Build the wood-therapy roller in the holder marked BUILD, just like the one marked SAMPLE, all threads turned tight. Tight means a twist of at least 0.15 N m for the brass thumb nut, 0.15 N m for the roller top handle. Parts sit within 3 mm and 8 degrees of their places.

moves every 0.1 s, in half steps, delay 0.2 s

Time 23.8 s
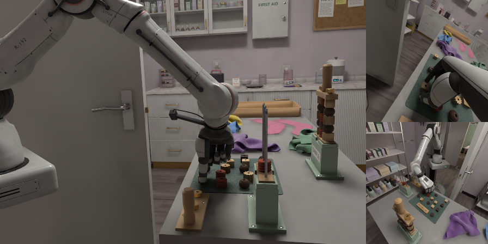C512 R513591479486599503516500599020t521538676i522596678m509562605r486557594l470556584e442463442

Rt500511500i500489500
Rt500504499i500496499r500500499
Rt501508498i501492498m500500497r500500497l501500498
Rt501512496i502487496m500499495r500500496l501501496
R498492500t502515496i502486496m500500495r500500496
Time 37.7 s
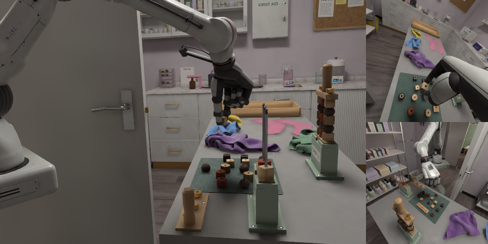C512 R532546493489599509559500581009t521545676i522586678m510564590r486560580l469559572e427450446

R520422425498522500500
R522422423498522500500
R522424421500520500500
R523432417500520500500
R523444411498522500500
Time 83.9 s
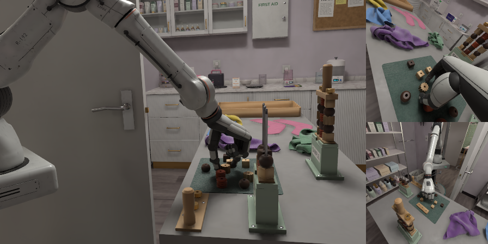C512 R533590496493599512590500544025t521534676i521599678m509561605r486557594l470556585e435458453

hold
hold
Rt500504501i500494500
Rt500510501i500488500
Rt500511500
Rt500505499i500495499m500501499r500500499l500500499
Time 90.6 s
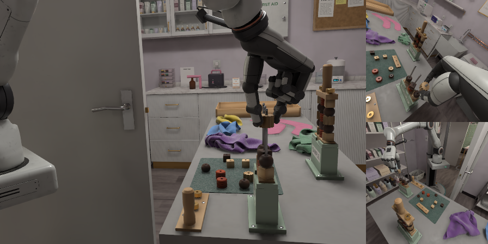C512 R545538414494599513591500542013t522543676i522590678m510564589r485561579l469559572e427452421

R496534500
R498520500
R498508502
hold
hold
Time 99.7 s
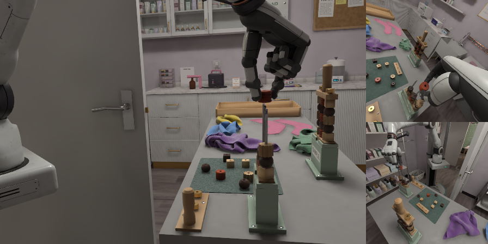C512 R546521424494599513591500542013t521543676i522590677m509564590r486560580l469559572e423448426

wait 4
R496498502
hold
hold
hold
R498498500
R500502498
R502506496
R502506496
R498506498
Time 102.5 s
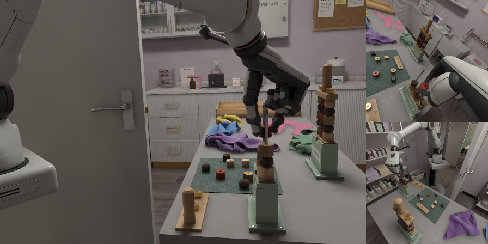C512 R547545424494599513591500542013t522543676i522590678m509564589r485561579l469559572e428452424

R498508500
hold
hold
hold
R496500502t500506498i501494498
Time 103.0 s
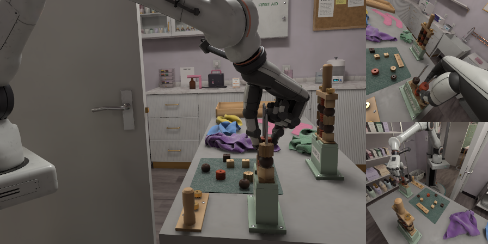C512 R547549424495599513591500542013t522543676i522590678m509564589r485561579l469559572e429452424

R498504502t499500500i500499500
Rt500499500i500501500
R498494500t500499500i500502500
R496462500t501498500i500502500
R498430500t501497500i500503500
R498402500t500494500i500506500m500499506r500500504l501498503
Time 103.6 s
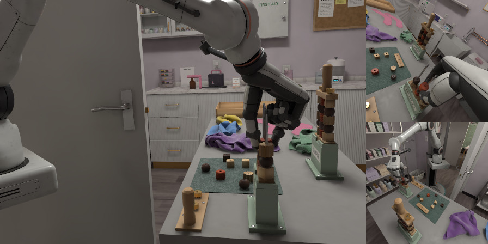C512 R547547424495599513591500542017t522540676i522592678m509564589r485561579l469559572e428452424

R498394502r500499506l501496505
R499394510500508502500m499501510r501495507l501497508
R497406526500518502500m499500509r500498508l501499505
R495442562500526500500m500500504r500501505l501500503
R495482594498530500500m500500503r500501505l501500502
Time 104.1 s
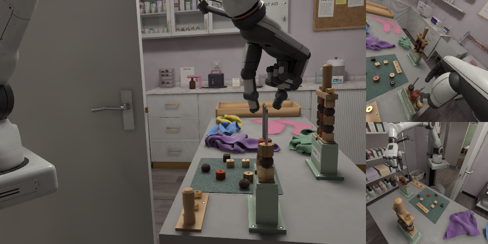C512 R547522425495599513593500538025t522535676i522599678m509563597r486557586l469555579e422447427

R496510608498532500500m500500503l500500502
R498526604500532500500l500500503
R495550590500532498500m500500503r500499502
R494574576500532498500m500500502l501500502
R495588558500530498500m500499502
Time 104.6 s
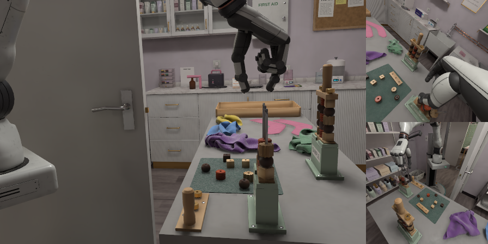C512 R547522450498599514600500509025t522534676i522599678m509562603r486558593l469556583e414441439

R496592544500530500500
R496588536500528500500
R496584534498526498500
R494584532498526498500
R494582532500526500500
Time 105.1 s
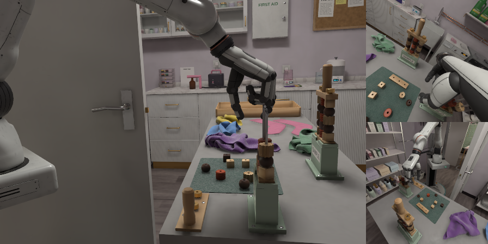C512 R547545464502599514598501481025t522534676i522599678m509561605r486557594l470556584e418444446

R496582532500526500500
R496586532500528500500
R496590534500530498500
R498582528498528498500
R497568520498522500500
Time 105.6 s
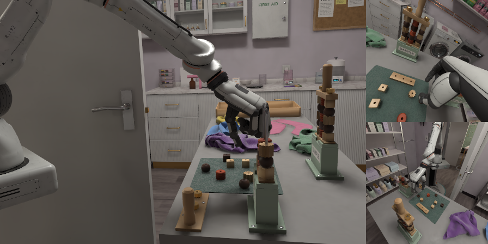C512 R547569473505599513590501457025t522534676i522599678m509561605r486557594l470556584e428452454

R498544508500514500500
R498524500
R498510498500502498500
R498506500
R498504500
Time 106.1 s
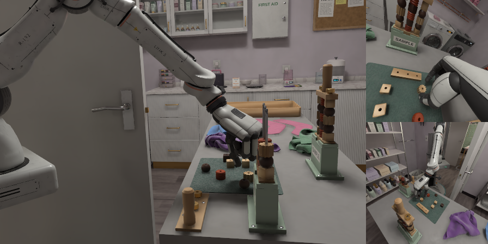C512 R547583477507599512583500445025t522534676i522599678m509561605r486557594l470556584e434458459

hold
hold
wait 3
R498500498
hold
hold
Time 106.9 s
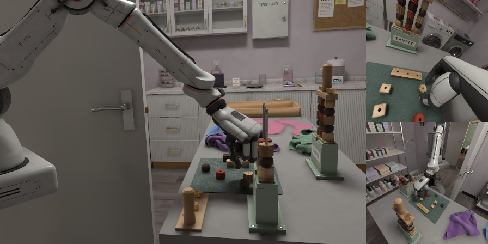C512 R548584477508599511583500444025t522534676i522599678m509561605r486557594l470556584e434458459

hold
R500512498
R500526496
R498532496
R498524498
R498514500
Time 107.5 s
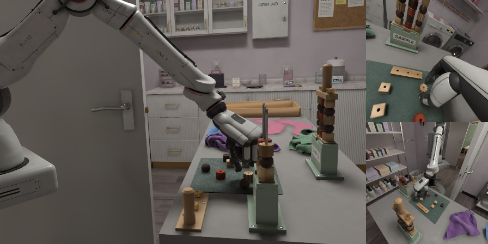C512 R548588476508599511583500444025t522534676i522599678m509561605r486557594l470556584e436460459

hold
hold
hold
Rt500502500i500498500
Rt500507500i500492500
Rt499511500i500489500
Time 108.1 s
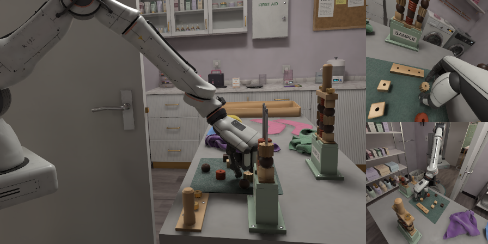C512 R548591476508599511583500444024t522535676i522599678m509561605r486557594l470556584e437461460

Rt499500500i500499500
Rt500505499i500495498m500500498r500500498l500500499
Rt501510498i501489497m500500495r500500496l501500496
R498494498t502515496i502485496r500500496
R498464498500496500500m500500495r500500496l501501496
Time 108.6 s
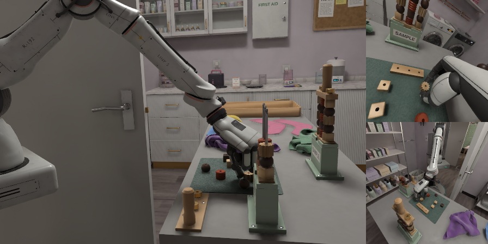C512 R548591476508599511583500444014t521541676i522590677m509562603r486557592l470556583e437461460

R500430498500490500500t501514497m500500496r500500496l501501496
R500404494500480500500m500500496r500500496
R499396488500472502500m500500496r500501496l500501497
R501394486500468502500m500500496r500501496l500501497
R501398486502468500500m500500496r499501496l500501497
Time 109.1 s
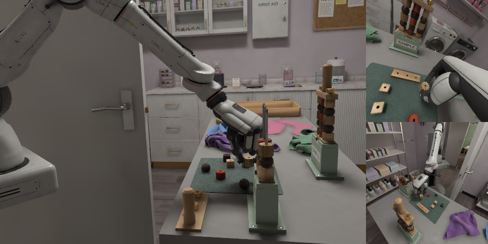C512 R548573475506599512590500456012t521542676i522590677m509562596r486557586l470557577e429452455

R499404486502470500500m500500496r499501496l500501497
R499406486500472500500
R501404486500472500500m500501497r500502498l500501498
R501402486502470502500
R501400482502470502500
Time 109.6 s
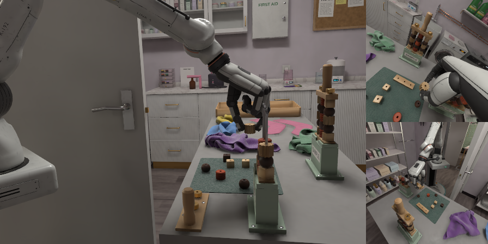C512 R548546471503599513599499483013t521542676i522590677m509562590r486558581l469559573e418444448

R500400470502468502500m500501499r499502499
R499406452502466502500
R502426428502466502500
R503452408502466502500
R502478396502468502500
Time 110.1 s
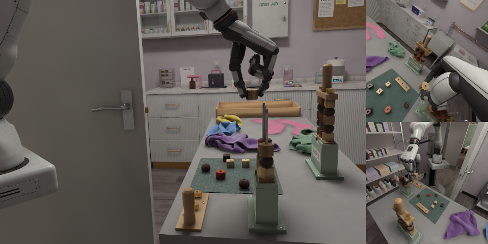C512 R548522460498599513599500514013t521542676i522590677m509564589r485561580l469559572e415442441

R500494398502470500500
R499500414502474502500
R500502434502480502500
R500506464500488500500
R497510488500494500500
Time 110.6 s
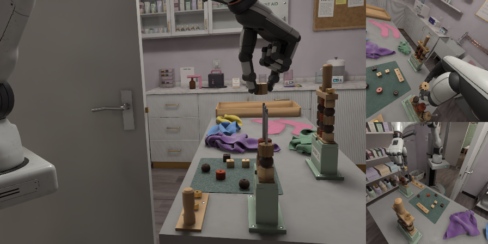C512 R548519436495599513592500539013t521542676i522590677m509564589r485561580l469559572e422447430

R496510498
R498508498
hold
hold
R496498502
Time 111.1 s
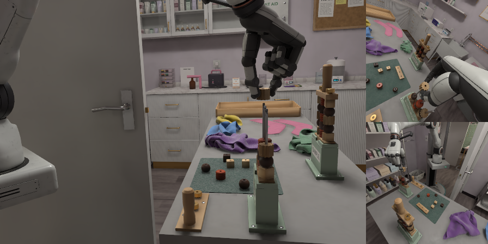C512 R548521434494599513591500542013t521542676i522590677m509564589r485561580l469559572e424448429

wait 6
R496498500
hold
hold
hold
R498500500
R500502498
R502506498
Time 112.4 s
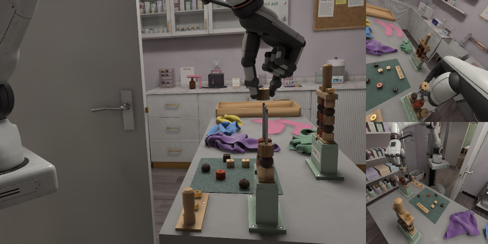C512 R548522434494599513591500541013t521542676i522590677m509564589r485561580l469559572e423447429

R500506498
R498506498
R498506500
R498508500
R496508502
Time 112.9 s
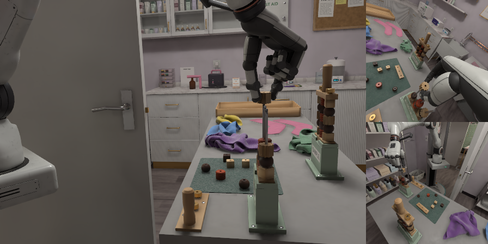C512 R549524434494599513591500541013t521542676i522590677m509564589r485561580l469559572e424448429

R496504500
R498500500
hold
hold
R496502500
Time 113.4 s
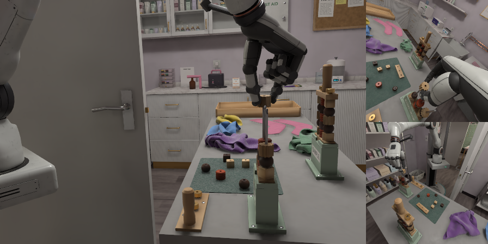C512 R549526434494599513591500541013t521542676i522590677m509564589r485561580l469559572e425448429

R496524500
R498550500
R498570500
R496574500
R496564500
